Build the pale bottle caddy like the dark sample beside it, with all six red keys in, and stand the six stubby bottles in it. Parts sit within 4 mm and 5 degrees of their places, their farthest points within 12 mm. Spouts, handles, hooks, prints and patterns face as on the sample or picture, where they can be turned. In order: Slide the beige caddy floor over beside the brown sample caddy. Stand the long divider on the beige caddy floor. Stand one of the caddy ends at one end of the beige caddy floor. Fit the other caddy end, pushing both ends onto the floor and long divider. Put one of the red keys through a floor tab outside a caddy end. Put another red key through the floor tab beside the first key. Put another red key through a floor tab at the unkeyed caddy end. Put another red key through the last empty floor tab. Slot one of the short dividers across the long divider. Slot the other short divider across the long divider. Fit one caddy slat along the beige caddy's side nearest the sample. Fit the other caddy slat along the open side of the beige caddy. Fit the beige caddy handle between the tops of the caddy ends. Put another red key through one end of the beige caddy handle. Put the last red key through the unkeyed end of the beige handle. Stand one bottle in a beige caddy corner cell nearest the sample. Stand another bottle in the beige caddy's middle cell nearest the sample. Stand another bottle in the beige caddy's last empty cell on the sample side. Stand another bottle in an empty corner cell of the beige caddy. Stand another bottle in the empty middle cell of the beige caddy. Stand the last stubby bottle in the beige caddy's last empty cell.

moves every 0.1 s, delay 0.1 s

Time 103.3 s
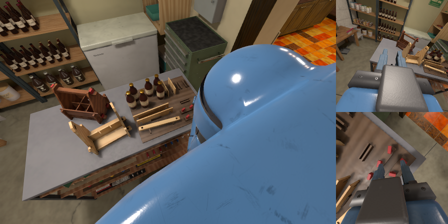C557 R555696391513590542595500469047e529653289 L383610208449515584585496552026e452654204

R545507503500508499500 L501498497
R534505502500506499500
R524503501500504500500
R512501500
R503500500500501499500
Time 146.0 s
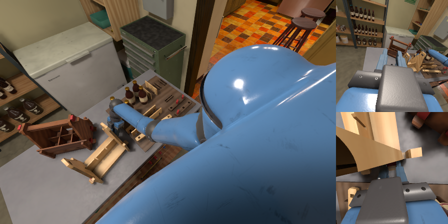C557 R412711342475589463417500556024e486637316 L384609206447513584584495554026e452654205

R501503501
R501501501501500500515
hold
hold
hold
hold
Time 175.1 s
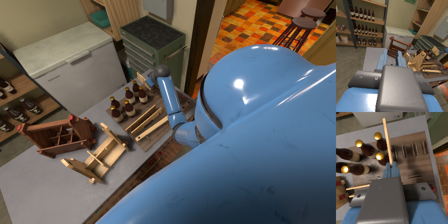C557 R467665411458579544570498571005e516647314 L384609206447513584584495554026e453654205

R482473458
R479478456500499501500
R477481456500498500500
R476482456499498500500
R474483455499498501500
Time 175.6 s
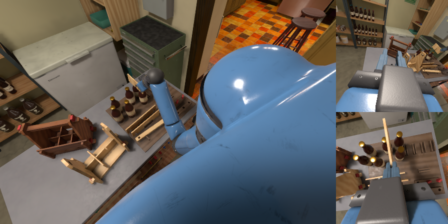C557 R458650388456578545569497572005e515650304 L384609206447513584584495554026e453654205

R473484456499497501500
R472485456499497500500
R471486456498497500500
R471487456498497500500
R471488456499497500500
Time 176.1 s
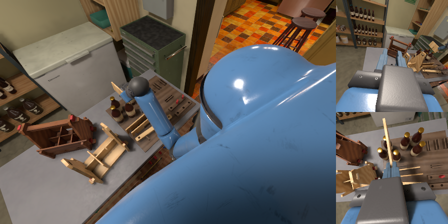C557 R443642363454578542566499575005e511651298 L384609206447513584584495554026e453654205

R472490455499497500500
R473493454498497501500
R475496454498497501500
R477499454499498500500
R480504456499498500500
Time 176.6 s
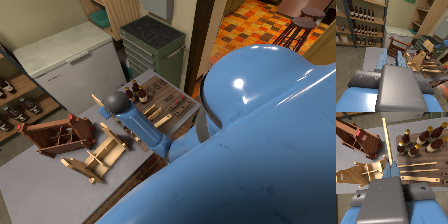C557 R428637338452579537562501578005e505650293 L384609206447513584584495554026e453654205

R483514461499498499500
R487526466498498498500
R491537471498498498500
R494545476498497497500
R496549481497498497500
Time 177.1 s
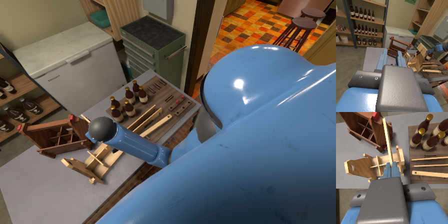C557 R420648317453581534560500580005e508651286 L384609206447513584584495554026e453654205

R498550485497498497500
R500548488498498497500
R500543491498499497500
R501533494
R501522496499499499500
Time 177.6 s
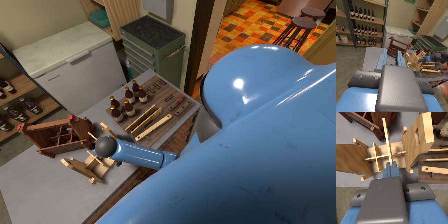C557 R418675309458586529557500582005e517653283 L384609206447513584584495554026e453654205

R501512498
R500504500500500499500
hold
R500499500500500500500
hold
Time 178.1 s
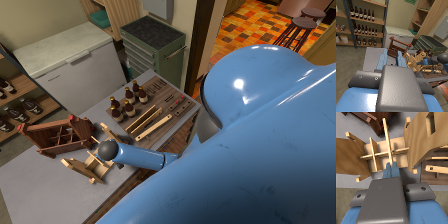C557 R418681308459587528557500582005e519653283 L384609206447513584584495554026e453654205

R500499500
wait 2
R500505500
R500510500
R500511500
R500511500
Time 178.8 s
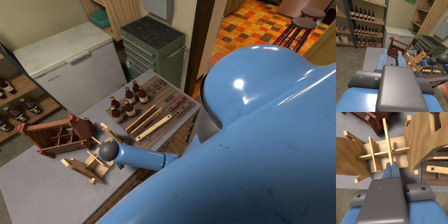C557 R418684308459587528556500583005e519653283 L384609206447513584584495554026e453654205

R501511500
R501511500
R501513500
R500515500
R500517500
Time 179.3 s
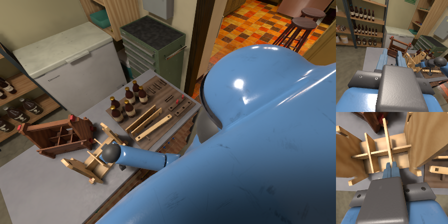C557 R419691308459587528557500582005e521653283 L384609206447513584584495554026e453654205

R500518500
R500517500
R500515499
R500509499
hold
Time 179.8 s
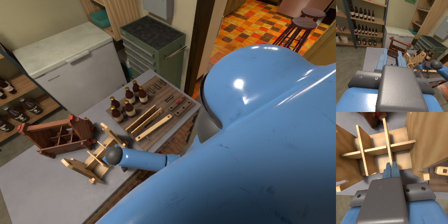C557 R418700308459586529557500582005e522653283 L384609206447513584584495554026e453654205

hold
hold
R500501500
R500500500499500499512
hold
hold
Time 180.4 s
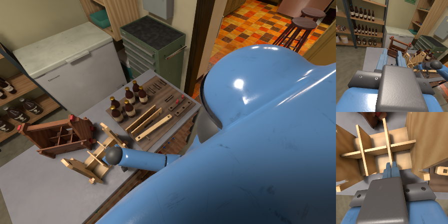C557 R418700308459587528557500582005e522653283 L384609206447513584584495554026e453654205

hold
hold
hold
R501497499
R506488497
